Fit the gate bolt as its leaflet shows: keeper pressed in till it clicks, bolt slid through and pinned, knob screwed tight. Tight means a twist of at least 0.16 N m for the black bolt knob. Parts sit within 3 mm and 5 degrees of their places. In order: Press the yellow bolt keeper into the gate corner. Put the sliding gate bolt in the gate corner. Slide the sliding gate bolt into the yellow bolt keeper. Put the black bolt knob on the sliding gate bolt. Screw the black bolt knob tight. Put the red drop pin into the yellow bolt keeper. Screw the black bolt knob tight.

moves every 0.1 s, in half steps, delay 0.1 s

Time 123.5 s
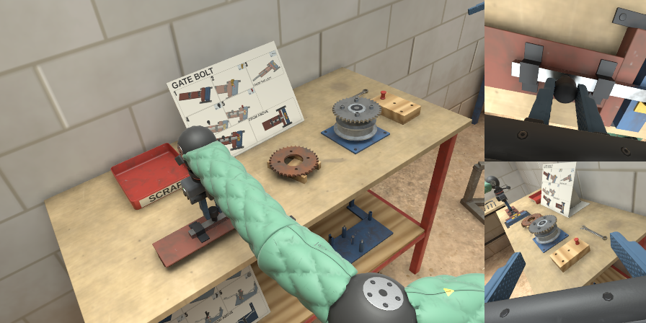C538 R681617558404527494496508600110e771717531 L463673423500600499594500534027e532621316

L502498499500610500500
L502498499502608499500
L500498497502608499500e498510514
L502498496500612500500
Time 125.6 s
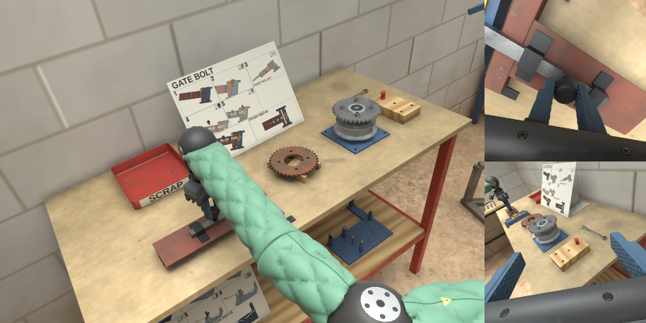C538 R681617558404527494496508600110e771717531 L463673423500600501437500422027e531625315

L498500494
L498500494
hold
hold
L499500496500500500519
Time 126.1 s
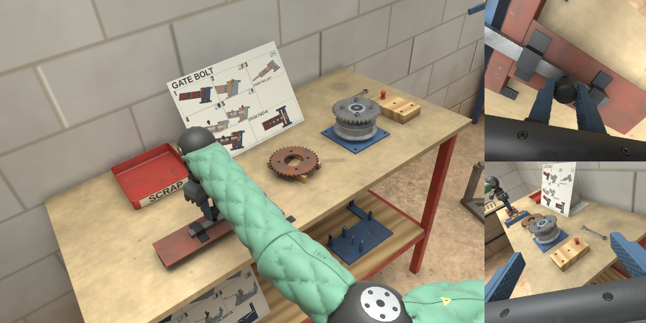C538 R681617558404527494496508600110e771717531 L463673423500600501437500422027e531625315

hold
hold
hold
hold
hold
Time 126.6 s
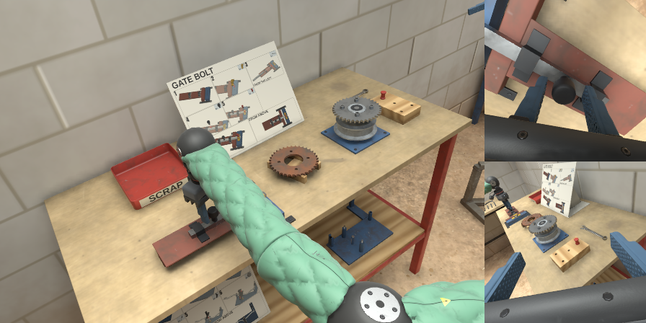C538 R681617557404527494496507600110e771717531 L463673423500600500437500422046e531625315

L500492497
L500476497
L504456499
L513438507499494498500
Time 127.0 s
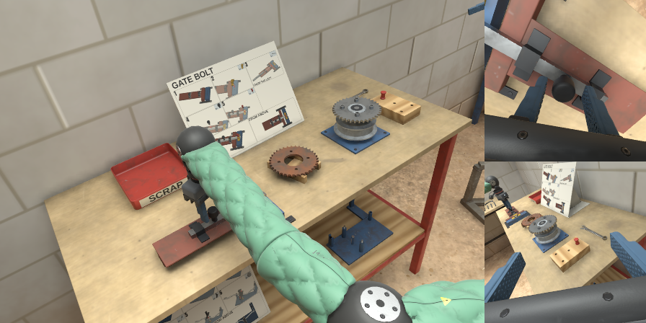C538 R681617558404527494496508600110e771717531 L463670423500600500437500422046e532623316

L528428519498486497500
L557432544496474495500
L582444562495464494500
L598454576495458491500e505476565
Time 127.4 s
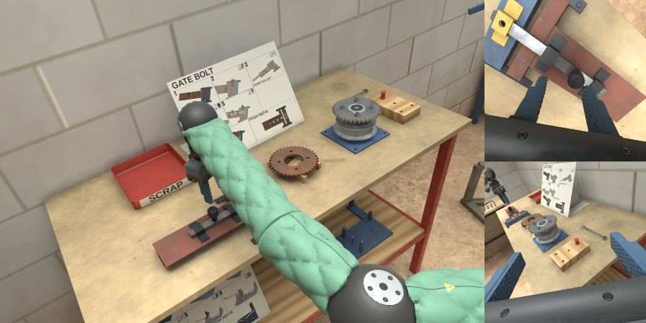C538 R681617557404527495496507600110e771717531 L469658428502600499446500416046e532619320

L602464578497454490500e505478565
L607474581496452488500e506486569
L603478579499452488500e506490566
L606482582500452487500
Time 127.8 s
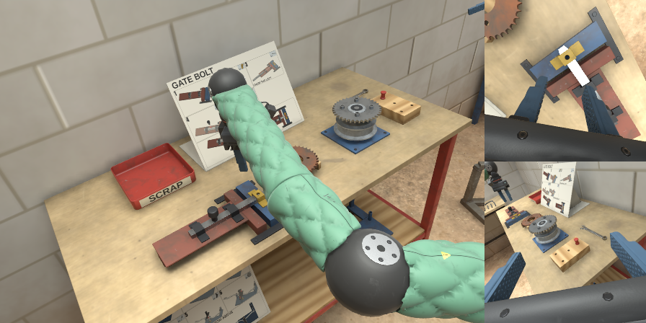C538 R681617558404527494496508600110e771717531 L493650448511599498481500402046e534612333

L606482582500452487500
L603488582501454489500
L606490587503452488497e510498564
L601492583503452488500e511496560
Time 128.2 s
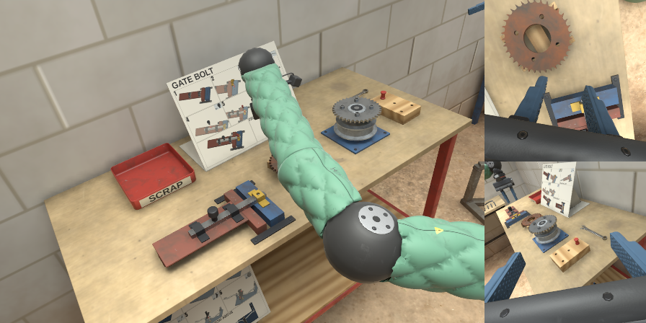C538 R681617558404527494496508600110e771717531 L513647465518598502513500401046e535611342

L604492584504452489500e513498561
L606496587507452489500e513500559
L605496588507450489500e514500560
L600498584507452489500e516498559
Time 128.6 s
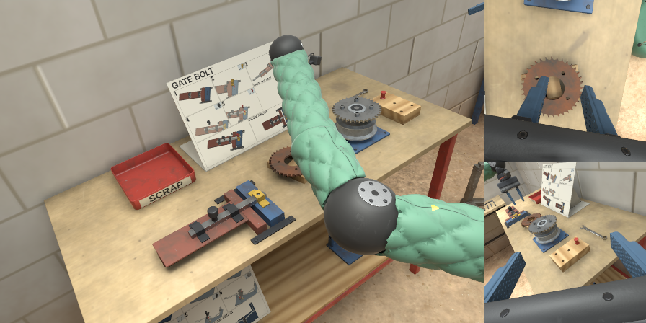C538 R681617558404527494496508600110e771717531 L536646484523596512547500412043e537609352

L601500586510452490500e518498562
L601502586511452491500e521494562
L600504584509452493500e525488564
L601506589511452494500
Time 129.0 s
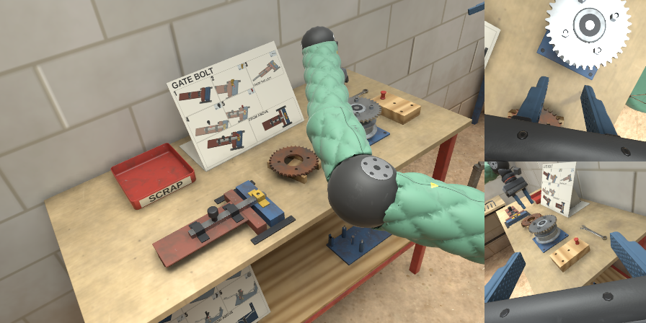C538 R681617558404527494496508600110e771717531 L557647504523594526575500434043e541606363

L596508587512452496500
L598512586513452494500
L596514583512454496500
L595518585513452497500e559466588
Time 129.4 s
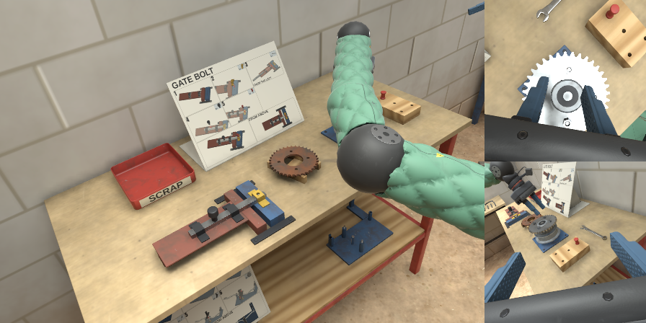C538 R681617558404527494496508600110e772717531 L581650526514590541595500469043e550599381

L592522585513452500500
L590530579513454500500
L589538578513456500500
L572546566511462501500
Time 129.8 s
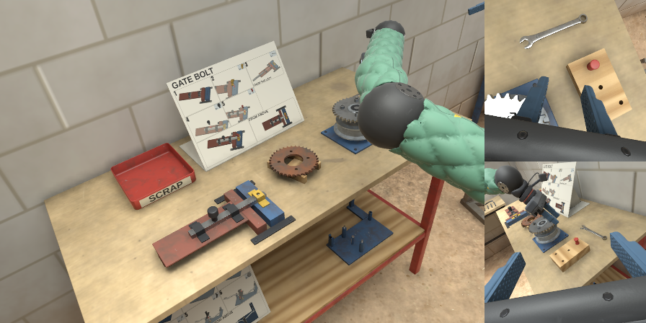C538 R682617558404527494496508600110e771717531 L599656543501587550600500499043e561592395

L554550549510470503500
L532546528507482502500
L514534512504492502500e524518537
L501518502e513516523
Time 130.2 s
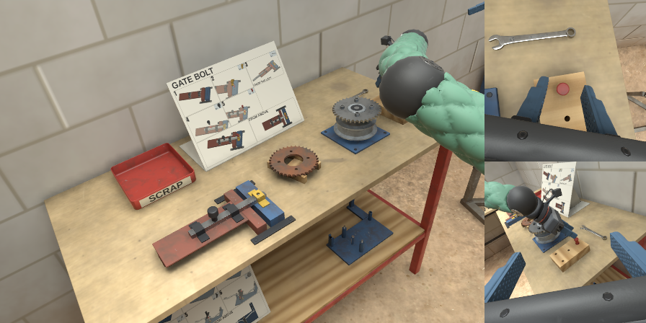C538 R681617558404527494496508600110e771717531 L611667555488584553597500522043e574590410

hold
hold
hold
L500498497
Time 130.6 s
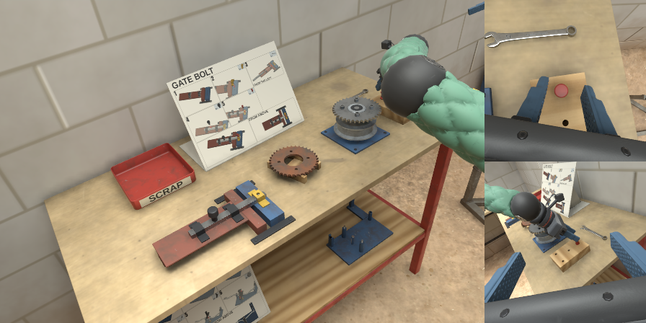C538 R681617557404527495496507600110e772717531 L612669555487583554597500523043e575590410

hold
L499504498
L496518501
L494530499498500501500
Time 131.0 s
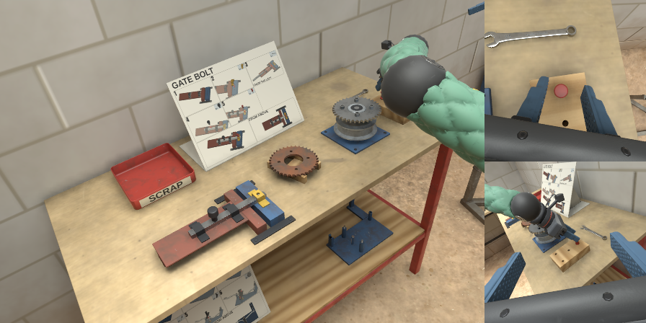C538 R681617558404527494496508600110e771717531 L612670555488583554597500523043e575591411

L496530498
L500522497
hold
hold
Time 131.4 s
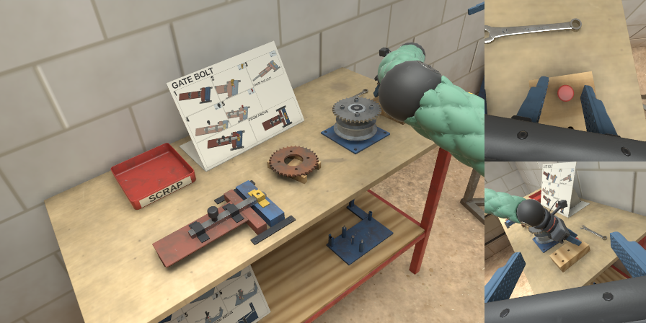C538 R681617558404527494496508600110e771717531 L611676556487584553597501523043e574593412

hold
L500496497502500499460
L500498497502500499460
L500498497500500500460
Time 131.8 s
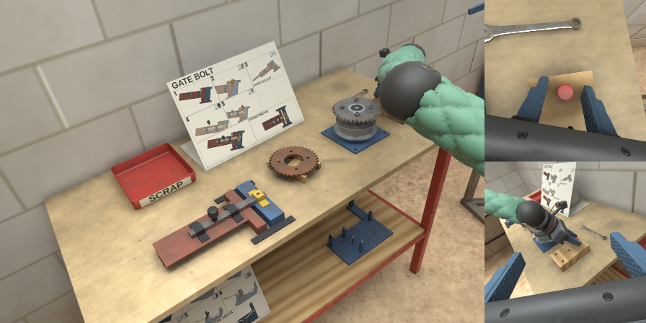C538 R681617558404527494496507600110e771717531 L611677555487583554597500523043e574594412

L500496497500500500460
hold
hold
L500488497
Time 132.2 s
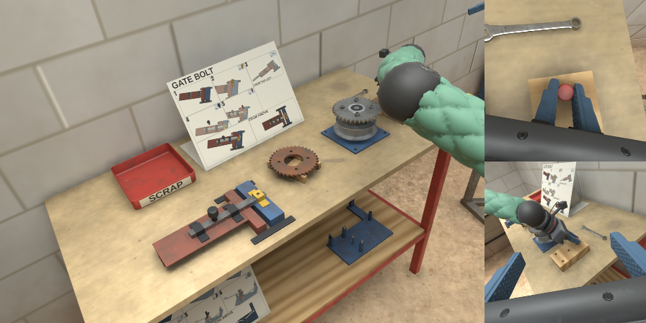C538 R681617558404527494496508600110e771717531 L611677556488584553597500523018e574594412

L500474497
L500462497
L500456497
L500458497
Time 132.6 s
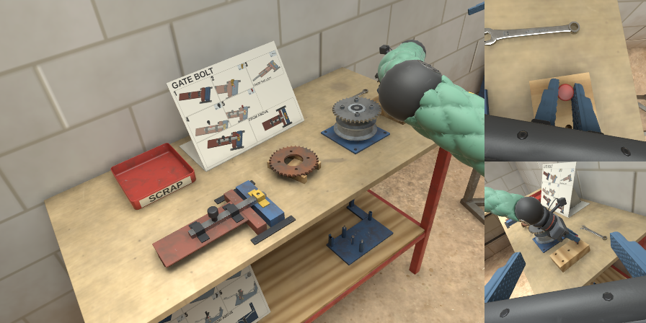C538 R681617558404527494496508600110e771717531 L611672556488584554597500523018e574592411

L500464497
L500474497
hold
hold
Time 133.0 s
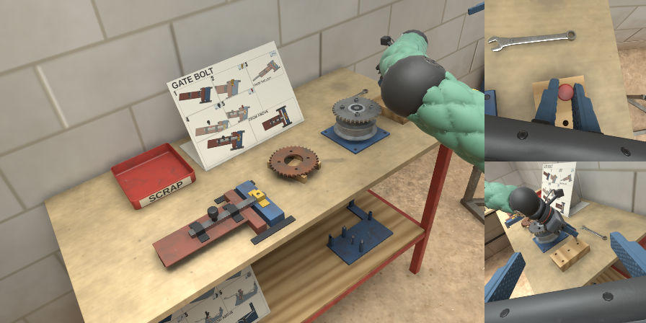C538 R681617558404527494496508600110e771717531 L611666556488584553597500523018e574590410

hold
L498476494500498500500e509498508
L493452491
L480430478500496500500
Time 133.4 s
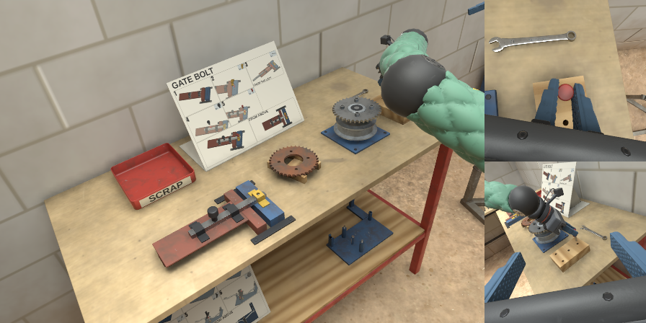C538 R681617558404527494496508600110e771717531 L610663555487584553597500523018e575586408

L462420461500494500500
L441418442500490500500
L425424427500486500500
L413438418500484500500e467472432
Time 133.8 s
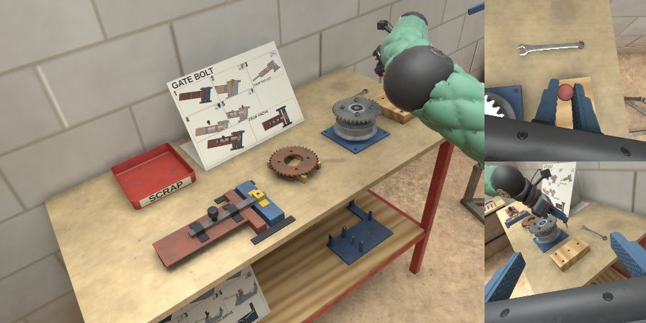C538 R681617558404527494496508600110e771717531 L601647546484583553596500529018e569578395

L412452417500484500500e467476429
L409460414500484500500e465484426
L408466412499484498500e465492426
L403472409497482500500
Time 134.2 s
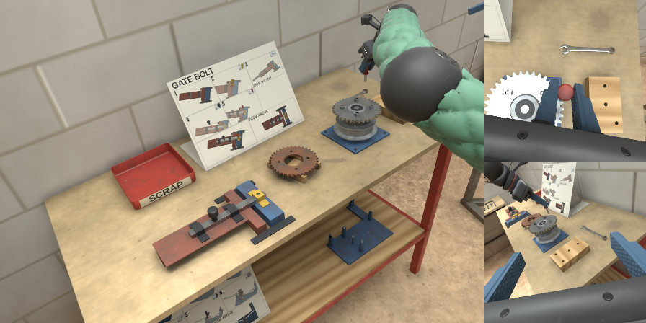C538 R681617557404527495496507600110e771717531 L584638530479583551592500539018e563573380

L405480409498482501500
L403482406500482500500
L403486406500484500500e469504422
L403492406500484500500e475504426
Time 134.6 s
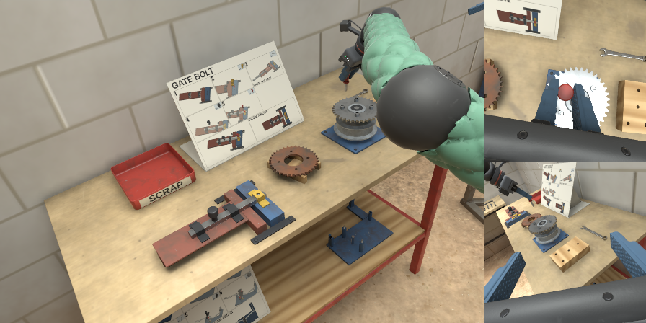C538 R681617558404527494496508600110e771717531 L563633510472584547586500551018e556571360

L404494407500482500500e477510429
L401502407500482500500e477518429
L401504407498482501500e478520430
L404508407498482501500e479520435
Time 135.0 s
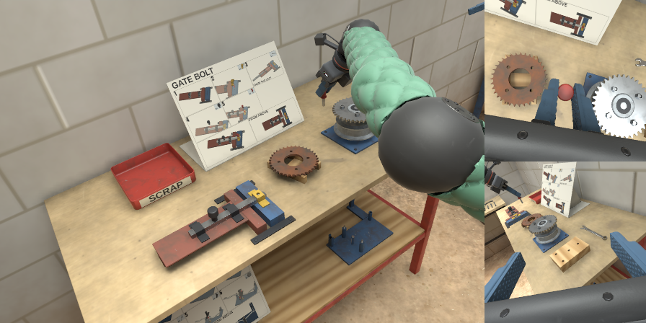C538 R681617558404527494496508600110e771717531 L539633488466583543578500562018e550573336

L405510409500482500500e480522436
L404518407500482500500e482528438
L405524409500484500500e483532440
L409532411500484500500e484534444
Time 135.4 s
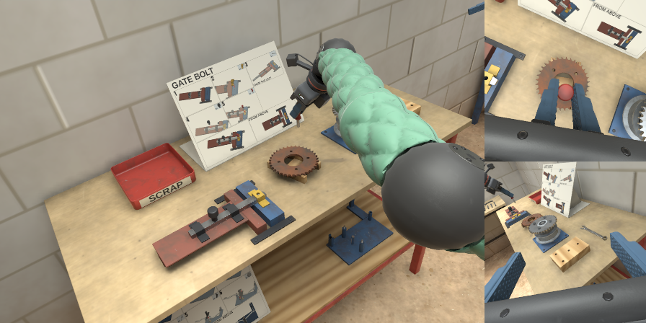C538 R681617557404527494496507600110e771717531 L521636470461584539570500571018e548576323

L409538411500484500500e485536448
L414552417500484500500e484540457
L422562424501484502500e484540464
L440570440501488502500
